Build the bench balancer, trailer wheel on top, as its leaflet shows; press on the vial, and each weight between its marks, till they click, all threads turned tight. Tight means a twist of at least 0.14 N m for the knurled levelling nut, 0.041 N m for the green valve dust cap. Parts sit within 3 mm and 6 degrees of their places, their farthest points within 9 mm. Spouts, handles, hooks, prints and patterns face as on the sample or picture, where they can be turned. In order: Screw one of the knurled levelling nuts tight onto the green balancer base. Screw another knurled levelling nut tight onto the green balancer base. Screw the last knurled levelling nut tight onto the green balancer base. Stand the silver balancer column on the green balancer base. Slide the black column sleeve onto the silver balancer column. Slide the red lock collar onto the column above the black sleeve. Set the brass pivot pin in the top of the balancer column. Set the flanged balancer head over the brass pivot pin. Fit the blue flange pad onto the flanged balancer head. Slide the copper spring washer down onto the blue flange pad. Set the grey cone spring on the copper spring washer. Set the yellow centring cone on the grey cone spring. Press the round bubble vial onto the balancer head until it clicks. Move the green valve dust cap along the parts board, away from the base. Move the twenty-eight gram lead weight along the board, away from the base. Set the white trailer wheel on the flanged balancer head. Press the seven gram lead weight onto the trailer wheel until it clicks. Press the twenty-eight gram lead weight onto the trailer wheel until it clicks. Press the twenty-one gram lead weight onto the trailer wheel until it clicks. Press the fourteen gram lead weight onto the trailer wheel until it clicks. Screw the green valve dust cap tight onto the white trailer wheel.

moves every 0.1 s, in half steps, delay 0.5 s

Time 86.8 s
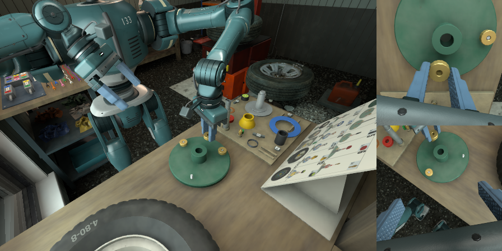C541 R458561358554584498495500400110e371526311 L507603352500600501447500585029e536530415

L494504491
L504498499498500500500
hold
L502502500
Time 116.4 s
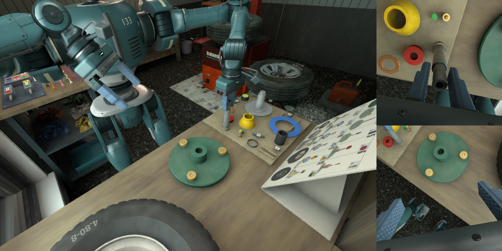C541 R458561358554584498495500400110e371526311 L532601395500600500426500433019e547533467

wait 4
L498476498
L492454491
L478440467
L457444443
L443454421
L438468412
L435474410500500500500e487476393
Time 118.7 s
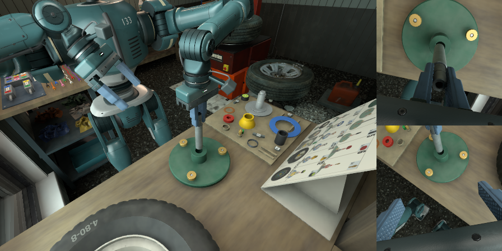C541 R458561358554584498495500400110e371526311 L502584354500600500426500433018e537523420

L500520502
L500516502
L500516502
L500522500
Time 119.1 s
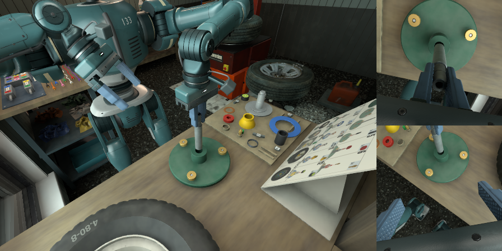C541 R458561358554584498495500400110e371526311 L502585354500600500426500433018e537523420

L500532500
L500538500
L500532500
L500520500
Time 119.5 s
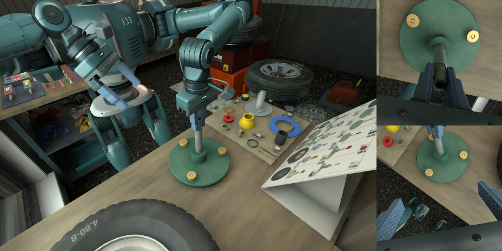C541 R458561358554584498495500400110e371526311 L502589354500600500426500433018e538525419

L500508500
hold
hold
hold
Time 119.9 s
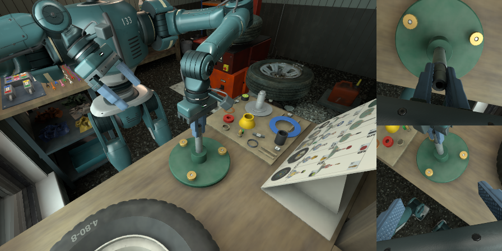C541 R458561358554584498495500400110e371526311 L502597354500600500426500433018e538529419

L500502500500500500514
hold
hold
hold
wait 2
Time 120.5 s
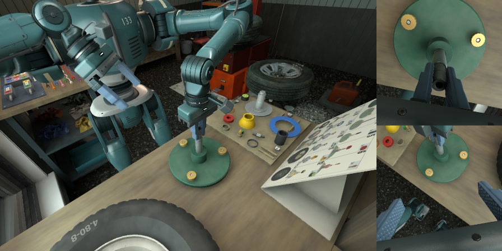C541 R458561358554584498495500400110e371526311 L502598354500600500426500433018e538530418

L500496502
L500474502
L502450502500500500520e499470508
L517434503
L538434507
L570466516500498500500
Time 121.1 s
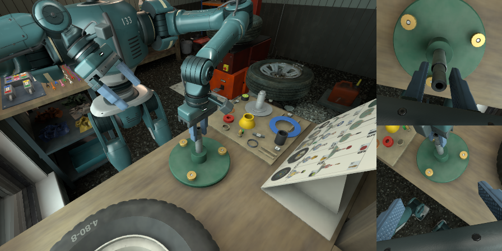C541 R458561358554584498495500400110e371526311 L502598354500600500426500433032e538530418

L596506524
L608532525500496500500
L610538525
L608540525500496500500e516518542
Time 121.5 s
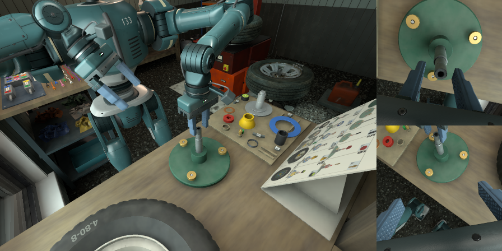C541 R458561358554584498495500400110e371526311 L505588355500600500426500433050e539524422

L608540525
L608538525500496498500
L608540525500496498500
L608540525500496498500
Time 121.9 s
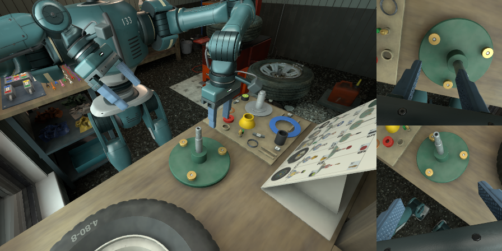C541 R458561358554584498495500400110e371526311 L524588359500600500427500431052e544528433

L606540524500496500500
L606538524
L604536524500496498500
L585530519
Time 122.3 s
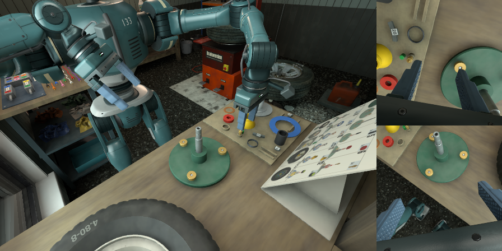C541 R458561358554584498495500400110e371526311 L547597364500600500429500430052e546532439

L563522513500498498500
L534512506
hold
L500500498
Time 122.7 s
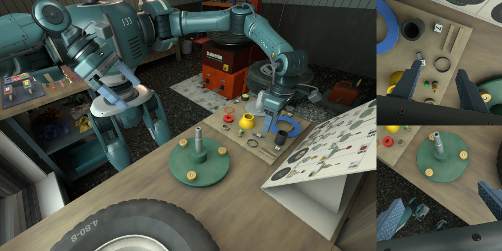C541 R458561358554584498495500400110e371526311 L569605369499600500431499428052e546538439

hold
L500502500
L500514500
L500526500
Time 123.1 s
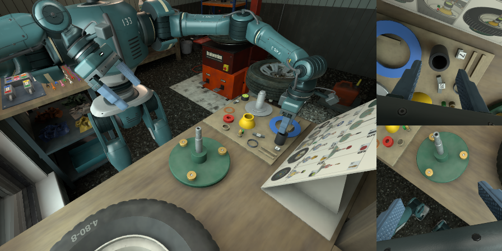C541 R458561358554584498495500400110e371526311 L580609372500600499432499427052e546540437

L498534500
L500536500
L500536500
L500530500
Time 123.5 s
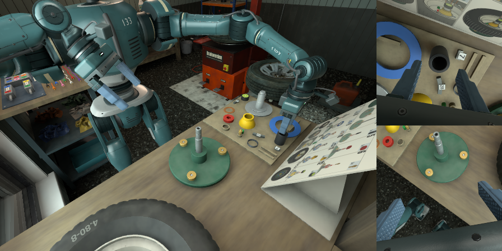C541 R458561358554584498495500400110e371526311 L580610372500600499432500427052e546541437

L498516500
L500506500
hold
L500500498
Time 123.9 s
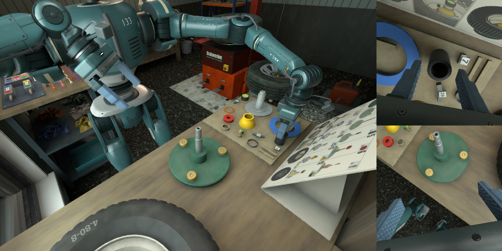C541 R458561358554584498495500400110e371526311 L580617372500600499432500427052e546544436

hold
L500500500502500500479
hold
hold
hold
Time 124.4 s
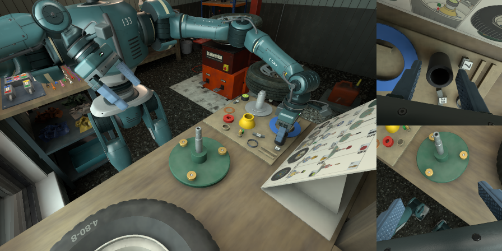C541 R458561358554584498495500400110e371526311 L580619371500600499432500427052e545545435

hold
hold
hold
hold
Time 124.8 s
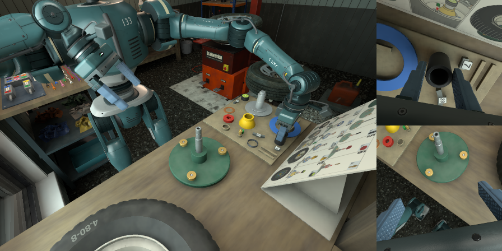C541 R458561358554584498495500400110e371526311 L580619371501600500432500427036e545545435

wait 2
L496476499e502478502
L489452498e504468511
L466434490
L436436485
L415438479
L405446478500500502500
L400450477
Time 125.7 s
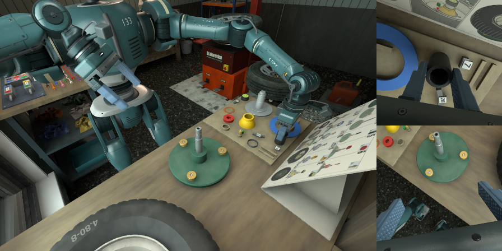C541 R458561358554584498495500400110e371526311 L580616371501600500432501427035e546542436

L400452477
L398452476e494468487
L398450476
L398450476
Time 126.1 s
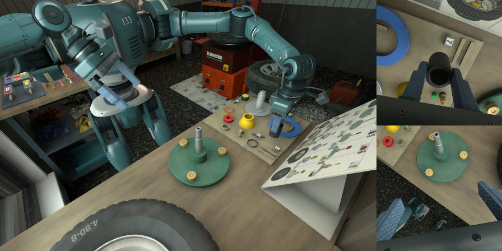C541 R458561358554584498495500400110e371526311 L566603368501600500432501427035e546535440

L400452475
L400452475
L400452475
L398454476
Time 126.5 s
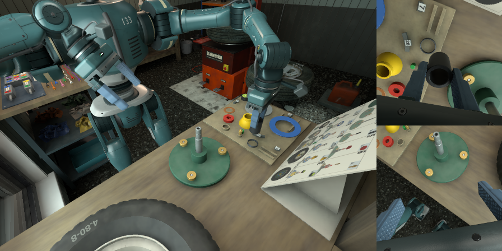C541 R458561358554584498495500400110e371526311 L545593364501600500432501427035e545529437

L400460477e473468454
L417478480
L436494485
L466502492
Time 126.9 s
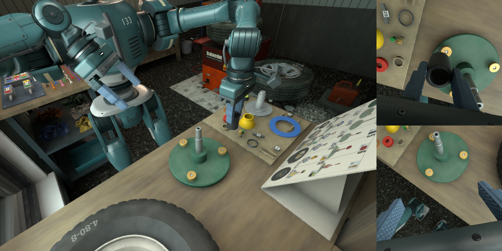C541 R458561358554584498495500400110e371526311 L527585359501600500432501427035e543525432

L487500496
L498500500
hold
L500504500
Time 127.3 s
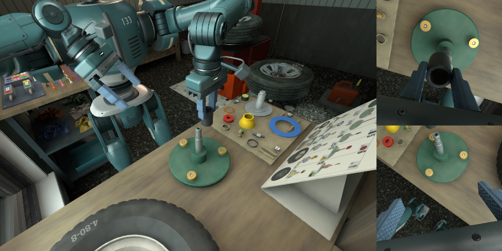C541 R458561358554584498495500400110e371526311 L505577354501600500432501427035e537519421

L502516500
L502534500
L500546502
L500548502
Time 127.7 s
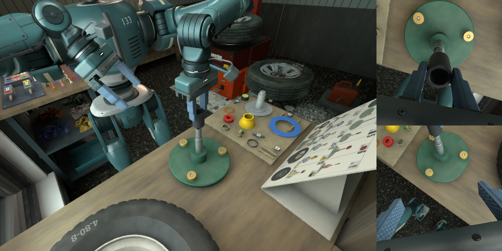C541 R458561358554584498495500400110e371526311 L502577354501600500432501427035e537519420

L500544502498500500500
L500536500
L500526500
L500520500
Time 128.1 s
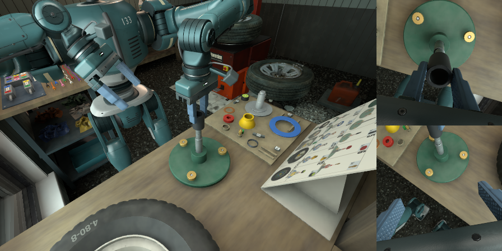C541 R458561358554584498495500400110e371526311 L502582354501600500432501427035e537522420

L500522500
L500528500
L500536500
L500542500e499514494
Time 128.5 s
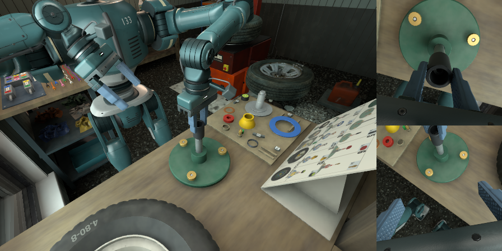C541 R458561358554584498495500400110e371526311 L502590354500600500432500427035e538526419

L500546500e499516494
L500544500e499518494
L500536500
L500524500
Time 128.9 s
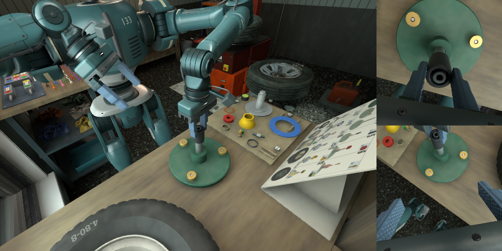C541 R458561358554584498495500400110e371526311 L503595354500600500432500427035e538529419

L500510500
L500504500
hold
hold
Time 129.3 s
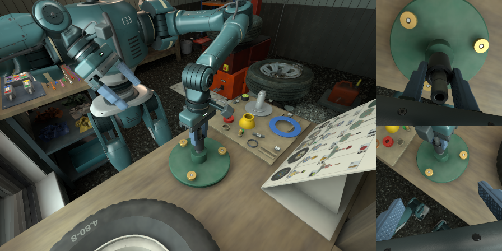C541 R458561358554584498495500400110e371526311 L503605354500600500432500427035e538532417

L500502500500500500515
hold
hold
hold
hold
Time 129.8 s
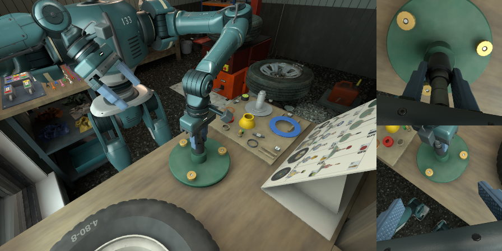C541 R458561358554584498495500400110e371526311 L503606354501600500432500427035e538533417

hold
L500480500
L500456500
L500432500
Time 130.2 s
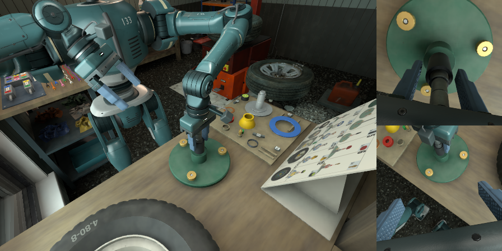C541 R458561358554584498495500400110e371526311 L503607354501600500432500427050e538533417

L500420502500500500514
L506416509500502500500
L514426522
L531458547500504500500
L547494571502506500500e530494576
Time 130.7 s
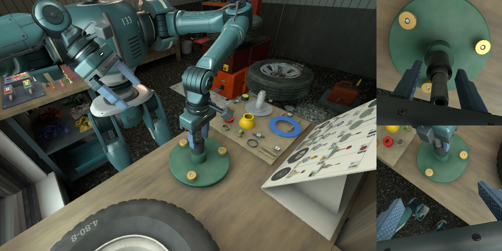C541 R458561358554584498495500400110e371526311 L503601354501600500432500427050e538529418

L553524582502508500500e532508588
L551542582500508500500e528518588
L549552579500506500500
L548556577500506500500
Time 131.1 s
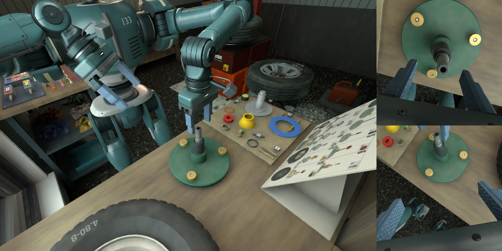C541 R458561358554584498495500400110e371526311 L504585357501600499431500428064e540523425

L551558578502506500500
L550556576502508500500
L548556577500508500500
L548556575500506500500
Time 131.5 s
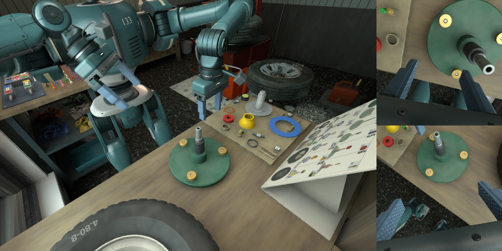C541 R458561358554584498495500400110e371526311 L515590374501600499427500431064e546526444

L548556577500506500500
L545554571500506500500
L537544560502506500500
L528530544
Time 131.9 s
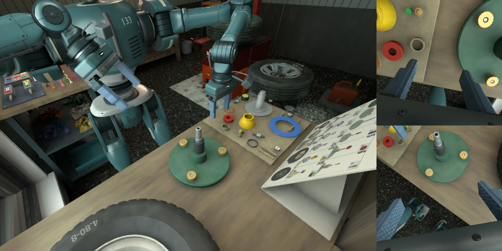C541 R458561358554584498495500400110e371526311 L525602389501600500424500435064e548533462

L516516523
L505506507
hold
hold
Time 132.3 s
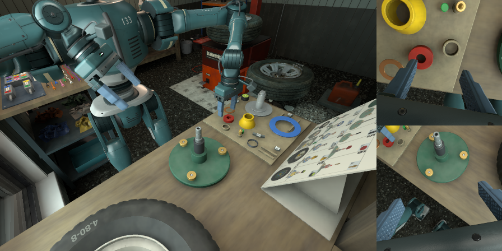C541 R458561358554584498495500400110e371526311 L535614405500600499421500439064e545538477

L500518498
L500534498
L498540500
L498532500e504502489
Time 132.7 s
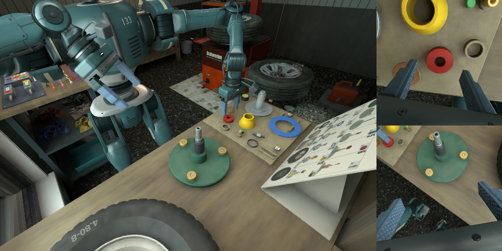C541 R458561358554584498495500400110e371526311 L538617409500600500420500439064e544539480

L500528500498500498500e503500491
L502522498
L500516500
hold
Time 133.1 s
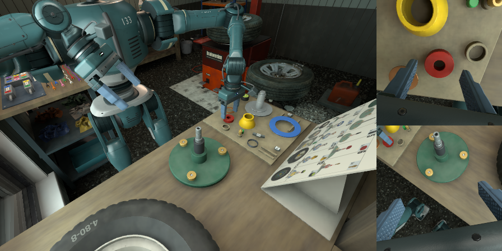C541 R458561358554584498495500400110e371526311 L538622409500600500420500439064e545540478

hold
L500498500500500500479
hold
hold
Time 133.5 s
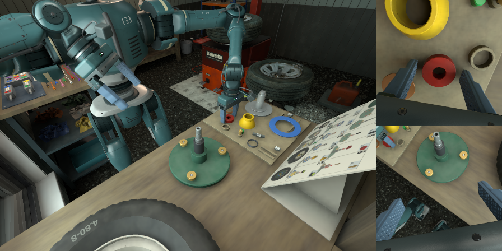C541 R458561358554584498495500400110e371526311 L538627408501600499420500439064e545540476

hold
hold
hold
hold
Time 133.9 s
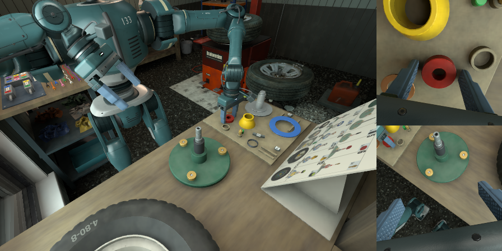C541 R458561358554584498495500400110e371526311 L538627409501600499420500439052e545540476

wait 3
L498476498
L495452493
L483432475
L469428453
L457430432
L451436419e514470416
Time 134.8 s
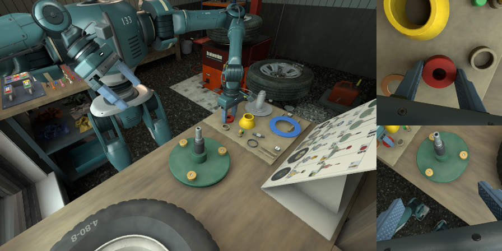C541 R458561358554584498495500400110e371526311 L538626409501600499420500439047e545540477

L446440416
L446438416
L446438416500502502500
L447442418
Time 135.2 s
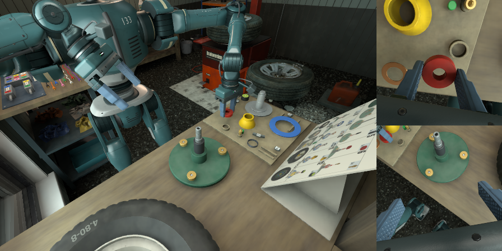C541 R458561358554584498495500400110e371526311 L533613402501600499420500439047e546538475

L449442418
L448442416
L446448414e471468408
L446458416e465472409
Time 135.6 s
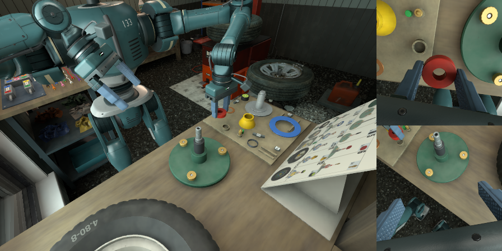C541 R458561358554584498495500400110e371527311 L521599383501600500420501440047e547530451

L454476427
L464494445
L480502469
hold
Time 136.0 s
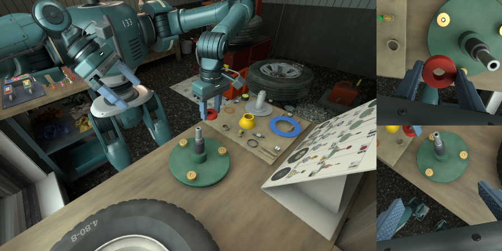C541 R458561358554584498495500400110e371527311 L510587366501600500420501440047e543524432

hold
hold
hold
L502512502
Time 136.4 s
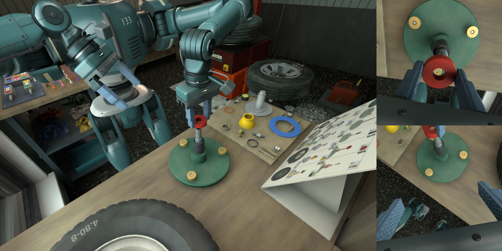C541 R458561358554584498495500400110e371526311 L502584354501600500420501440047e537522419

L502522502
L502524502
L500518500
L500520500
L500526500
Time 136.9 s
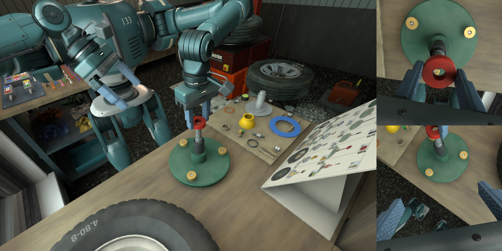C541 R458561358554584498495500400110e371526311 L502584354500600500420500440047e537522420

L500534500
L500538500
L500534500
L500522500
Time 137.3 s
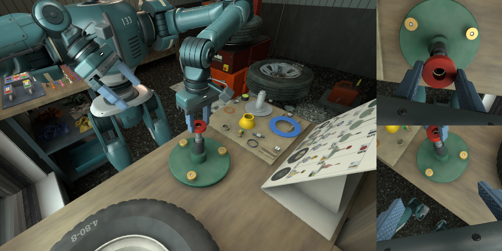C541 R458561358554584498495500400110e371526311 L502589354500600500420500440047e538525419

L500512502
L500504500
hold
hold
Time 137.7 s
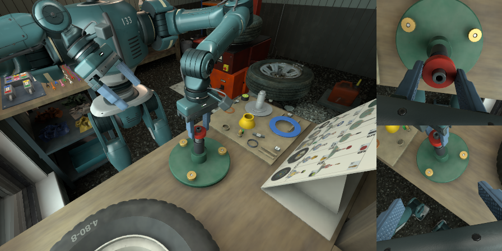C541 R458561358554584498495500400110e371526311 L503596354500600500420500440047e538529418

L500502500500500500515
hold
L500500500
hold
